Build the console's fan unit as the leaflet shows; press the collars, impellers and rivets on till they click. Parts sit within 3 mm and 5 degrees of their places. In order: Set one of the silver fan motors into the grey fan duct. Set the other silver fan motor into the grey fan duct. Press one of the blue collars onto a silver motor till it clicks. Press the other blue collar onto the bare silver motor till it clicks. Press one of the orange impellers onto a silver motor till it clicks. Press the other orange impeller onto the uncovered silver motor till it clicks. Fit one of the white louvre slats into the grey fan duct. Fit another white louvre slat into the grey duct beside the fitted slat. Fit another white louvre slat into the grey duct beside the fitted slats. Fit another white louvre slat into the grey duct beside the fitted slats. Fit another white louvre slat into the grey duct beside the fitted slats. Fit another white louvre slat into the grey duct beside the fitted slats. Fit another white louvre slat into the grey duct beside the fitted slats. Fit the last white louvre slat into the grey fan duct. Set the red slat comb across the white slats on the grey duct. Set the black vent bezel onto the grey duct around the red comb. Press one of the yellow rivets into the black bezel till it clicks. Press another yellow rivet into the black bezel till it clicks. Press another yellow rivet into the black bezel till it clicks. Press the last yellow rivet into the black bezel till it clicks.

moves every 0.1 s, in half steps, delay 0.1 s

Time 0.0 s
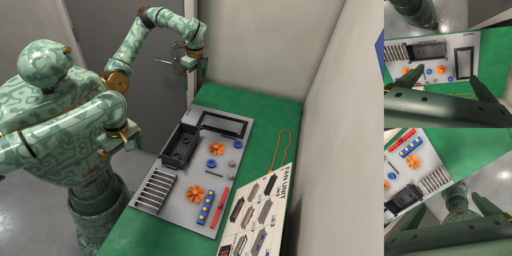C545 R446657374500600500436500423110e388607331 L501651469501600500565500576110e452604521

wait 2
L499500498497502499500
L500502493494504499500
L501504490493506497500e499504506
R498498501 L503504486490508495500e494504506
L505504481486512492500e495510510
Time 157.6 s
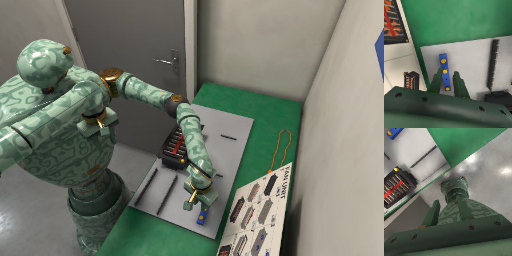C545 R427659389500600500432500426040e386606329 L506707358499600500425500566026e485649429

L506550487
L502532496
L500516500
hold
hold
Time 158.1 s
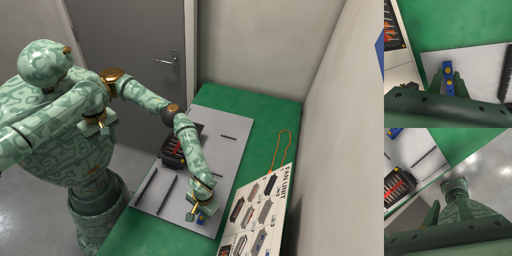C545 R427659389500600500432501426040e386606329 L507716355500600500425500566026e481655423

hold
L500510500
L499518498
L497518499
L500510500
L500504500
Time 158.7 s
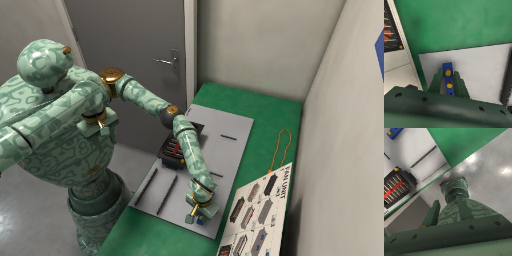C545 R427659389500600500432501426040e386606329 L507719355500600499425500566026e481657422

hold
hold
L498498501500500500475
hold
hold
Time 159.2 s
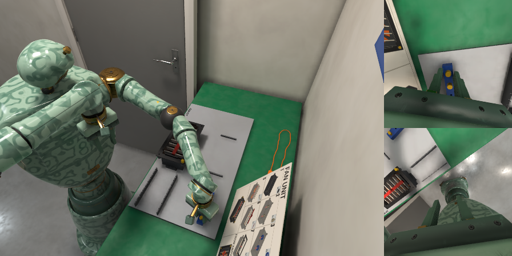C545 R427659389500600500432501426040e386606329 L507720355500600499425500566017e480657422

hold
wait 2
L500482500
L500462500
L498438504
L492424510
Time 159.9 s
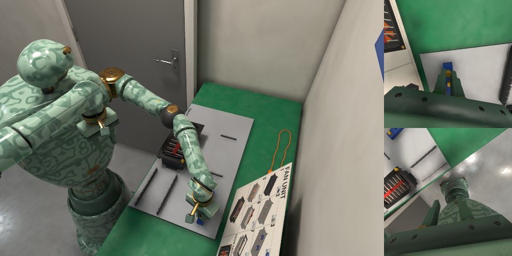C545 R427659389500600500432501426040e386606329 L507716355500600499425501567012e481655422

L483422522500496500500
L475434539500490500500
L463452558500482500500e538484573
L451468573501476502500
L439484584501470502500
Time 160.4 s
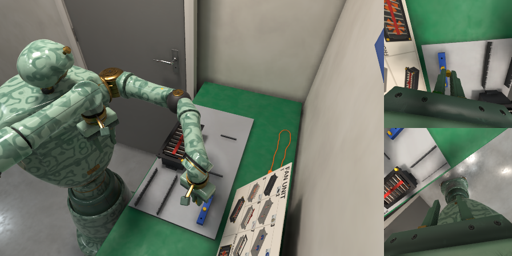C545 R427659389500600500432501426040e386606329 L500699364502600499420502560012e490646439

L436494591501468502500
L434500595502468503500
L434500595502468503500
L433500593501468502500
L433500593501468502500
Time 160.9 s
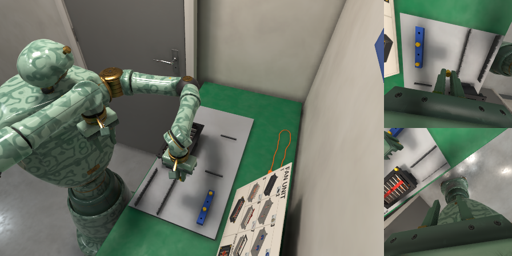C545 R427659389500600500432501426040e386606329 L486698385501600499407501538012e495647457

L434502595502468503500
L436502594502468503500
L437504588501470502500
L442504581501474502500
L452508567501484502500
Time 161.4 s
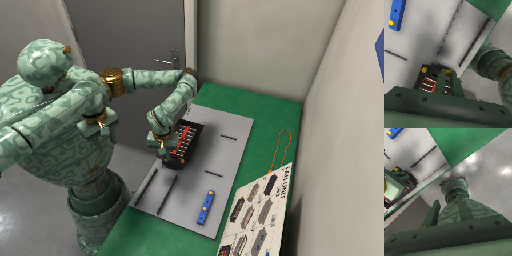C545 R427659389500600500432501426040e386606329 L470698409501600499401501511012e495651477

L463512551501492502500
L478516530
L491518512
hold
L500504500
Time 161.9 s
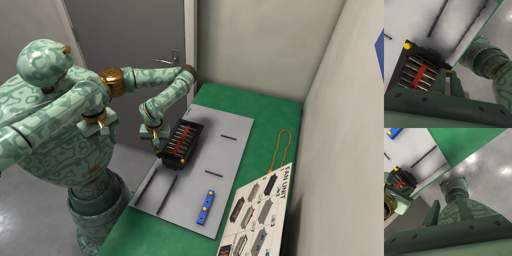C545 R427659389500600500432501426040e386606329 L462702420500600499400500503012e493653486

hold
hold
L500500500
L503500501
L504504502
L501506502
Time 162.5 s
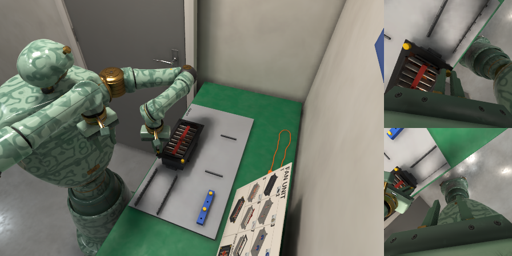C545 R427659389500600500432501426040e386606329 L463702420500600499400500503012e493653486

L498508501
L498506501
L499504498
hold
L500502500
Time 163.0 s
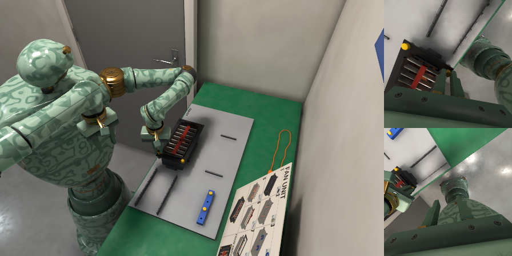C545 R427659389500600500432501426040e386606329 L463704420500600499400500503012e493654487

L501500502
L499500503
hold
L498500501
L500502500
L500504500
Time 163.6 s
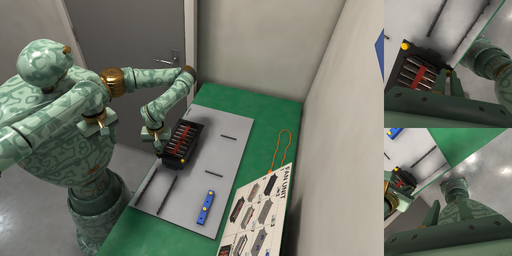C545 R427659389500600500432501426040e386606329 L463704421500600499400500503012e493654487

L500506500
L498506501
hold
hold
L497504499
L498502497
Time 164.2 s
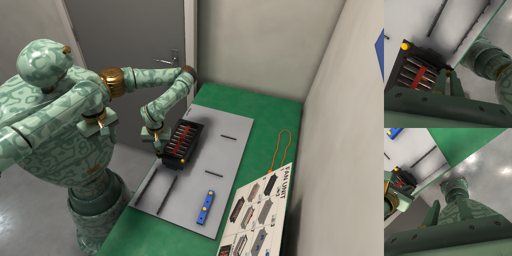C545 R427659389500600500432501426040e386606329 L463704421500600499400500503012e492654487

hold
L502502499
hold
L502500503
hold
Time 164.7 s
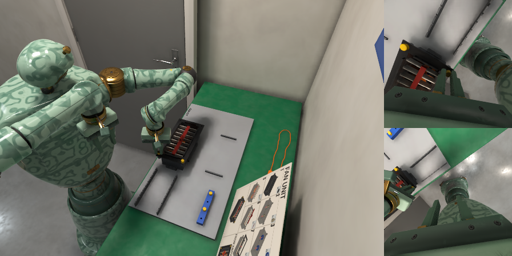C545 R427659389501600500432501426040e386606329 L463705420500600499400500503012e493655487

L501500506
hold
L499500506
hold
L498500504
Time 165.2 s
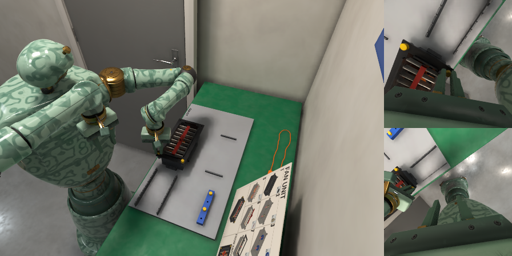C545 R427659389500600500432501426040e386606329 L463705421500600499400500503012e492655487

L497500502
L497500499
L499500498
L501498497
L502500499
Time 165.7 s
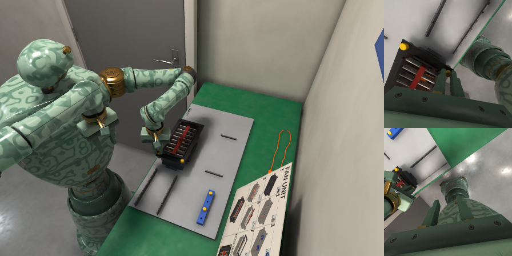C545 R427659389500600500432501426040e386606329 L462705421500600499400500503012e493655486

L501502502
hold
L501500502
hold
hold
L501506502
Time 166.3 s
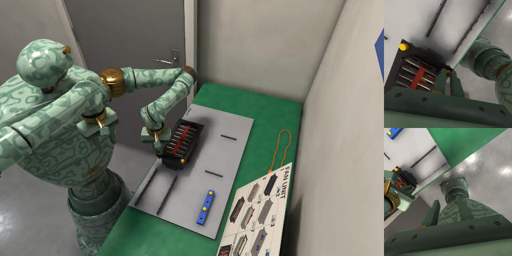C545 R427659389500600500432501426040e386606329 L463705420500600499400500503012e492655487

L499514503
L499518503
L499518503
L499522503
L500524504
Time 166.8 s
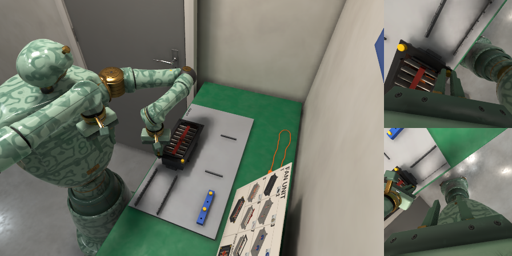C545 R427659389501600500432501426040e386606329 L463707420501600499400501503012e492656487

hold
L500522504503500501500
L500516504
L500508504
L500502504
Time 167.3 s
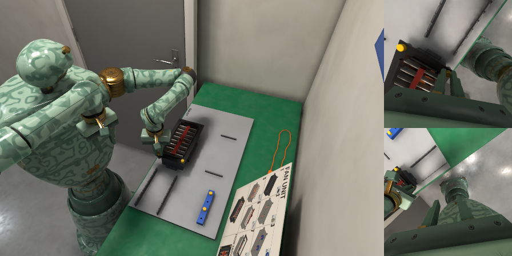C545 R427659389501600500432501426040e386606329 L463707420500600499400501504012e492656487

L500494504
L500490504
L501490502
L501494502
hold
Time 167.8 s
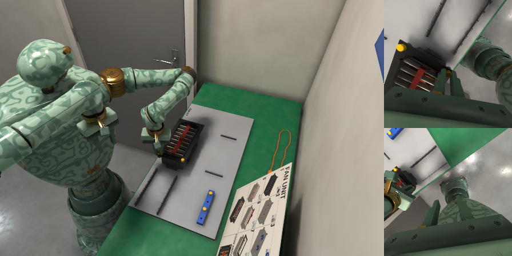C545 R427659389500600500432501426040e386606329 L463706421500600499400500504012e492655487

L498496501
hold
L498496501
L498490501
L498484501
hold
L500494500500500500510
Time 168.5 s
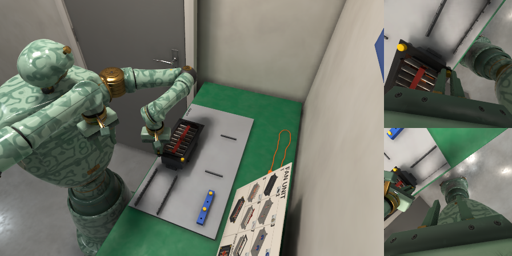C545 R427659389500600500432501426040e386606329 L463704421500600499400500503012e493654487

L500496500500500500508
L500496500
L502490496
L508482490
L523480472
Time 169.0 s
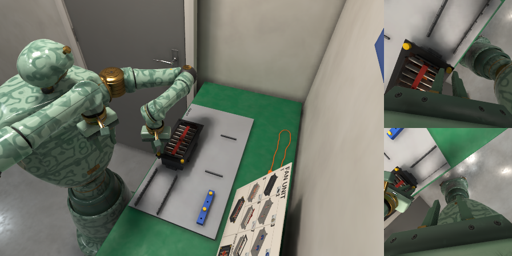C545 R427659389500600500432501426040e386606329 L463703420500600499400500503020e493654486

L541486452502500499505
L557492432
L566496420
L569498418
L571498417
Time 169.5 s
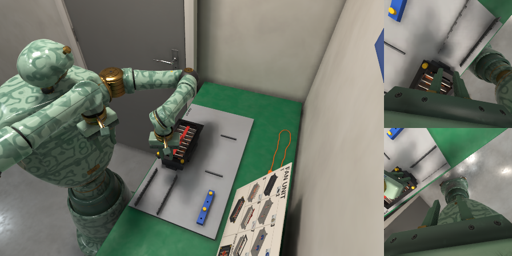C545 R427659389500600500432500426040e386606329 L474700407500600500400500504025e495651476

L569500418
L570500415
L570504415
L569508418
L567516421
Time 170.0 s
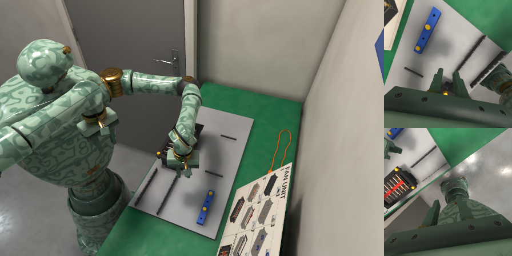C545 R427659389500600500432500426040e386606329 L492699385499600501400499503025e495649457

L564524425
L553536434
L543546448
L532554464
L521554477
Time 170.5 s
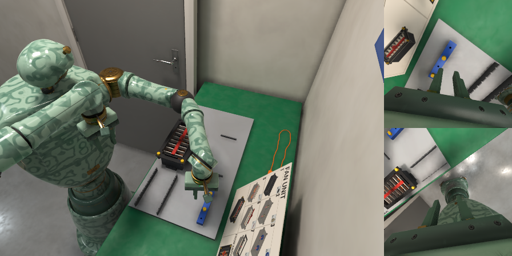C545 R427659389500600500432500426040e386606329 L507707367499600500400499503025e489651436

L510546489
L502530496
L500514500
hold
hold
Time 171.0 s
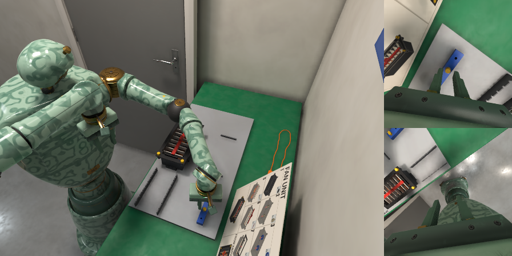C545 R427659389500600500432501426040e386606329 L510716363500600500400500503025e486657432

L498510501e499514503
L498520501
L498520501
L500510500499498498500
hold
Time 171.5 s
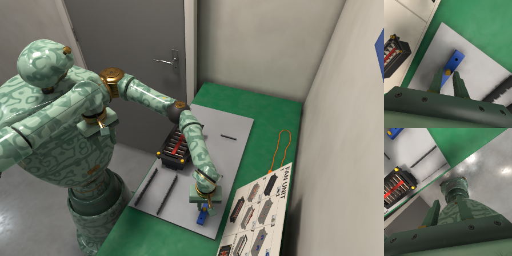C545 R427659389500600500432501426040e386606329 L510719363500600500400500503025e486659432

hold
hold
L500498500500500500475
hold
hold
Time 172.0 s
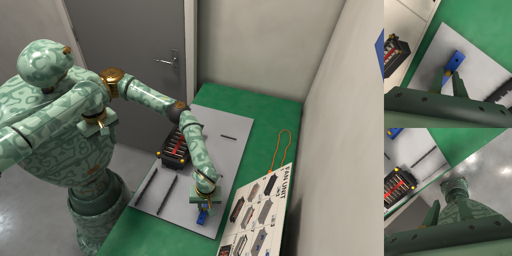C545 R427659389500600500432501426040e386606329 L510720363501600499400501503012e486660432

hold
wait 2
L498484501
L498464501
L499438503
L499424510
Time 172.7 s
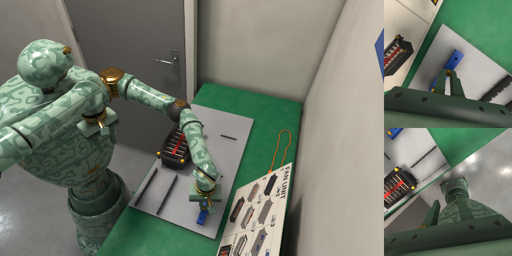C545 R427659389500600500432501426040e386606329 L510715363501600499400501503012e486658432

L500424526
L498434543
L500450566
L499466583
L498482600
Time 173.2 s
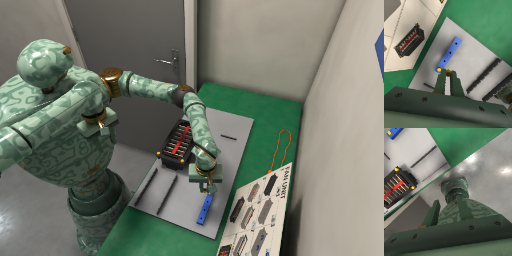C545 R427659389500600500432501426040e386606329 L510699374501600499400501503012e491648442

L498492607
L498498612
L498500612
L496500613
L496500613
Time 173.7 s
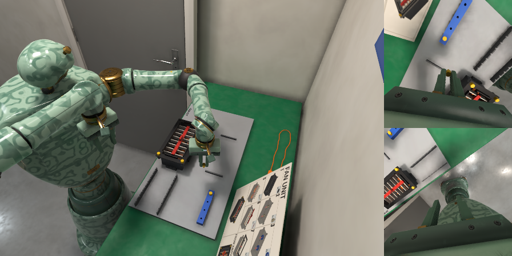C545 R427659389500600500432501426040e386606329 L510698401501600499400501503012e495647470

L498500612
L498500612
L496500613
L497500614501500502500
L497502614
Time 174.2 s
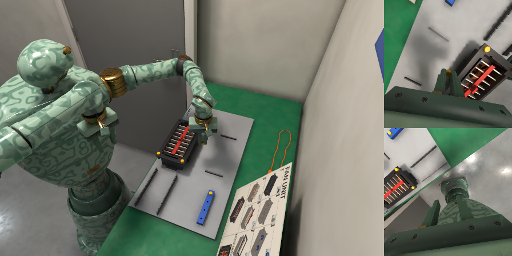C545 R427659389500600500432501426040e386606329 L509698430501600499400501503012e489647497

L498502612
L497502605
L498504595
L497508579
L499512559
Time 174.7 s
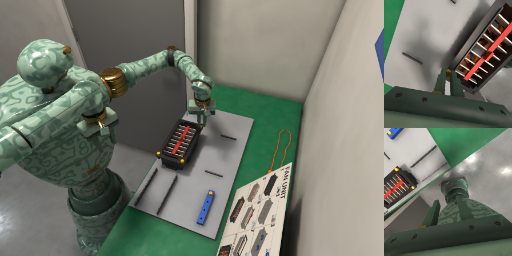C545 R427659389500600500432501426040e386606329 L509699456500600499400500503012e475648519

L499514533
L498516513
L499512503
hold
hold
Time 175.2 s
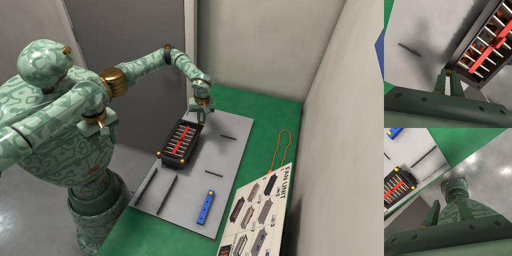C545 R427659389500600500432501426040e386606329 L509702463500600499400500503012e470648524

hold
L497502499
L497506499
L498508501
L500506500
L499504498
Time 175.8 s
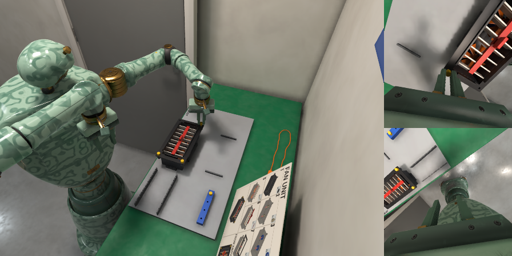C545 R427659389500600500432501426040e386606329 L508704463500600499400500503012e470649524

hold
L500500500
L501500502
L499500503
L497500502
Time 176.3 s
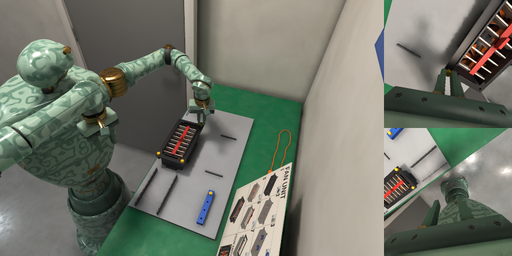C545 R427659389500600500432501426040e386606329 L509704462500600499400500503012e470649524

hold
L500502500
L500504500
L500506500
hold
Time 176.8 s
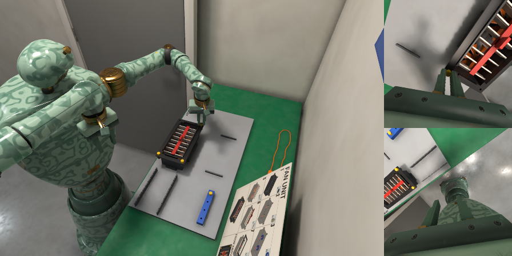C545 R427659389500600500432501426040e386606329 L508705462500600499400500503012e470649524

L500502500
hold
hold
L498506501
L498514501
L498516501
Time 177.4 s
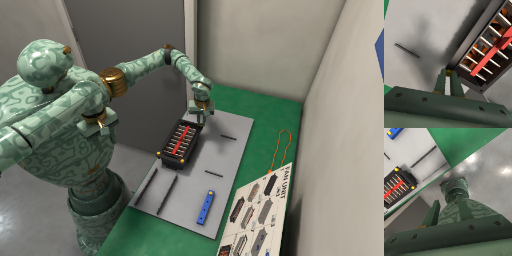C545 R427659389500600500432501426040e386606329 L508706462500600499400500503012e470649524

L498518501
L498522501
L498524501501500502500
L500524500
hold
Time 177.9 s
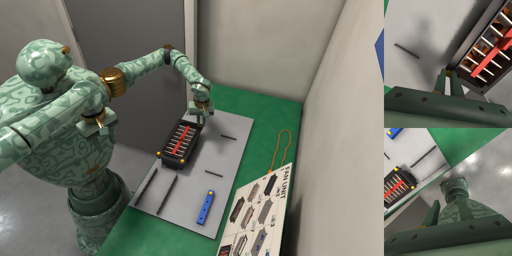C545 R427659389501600500432501426040e386606329 L508707462501600499400501502012e470649524

L498516501
L498510501
L498502501
L498496501
L498492501
L500490500
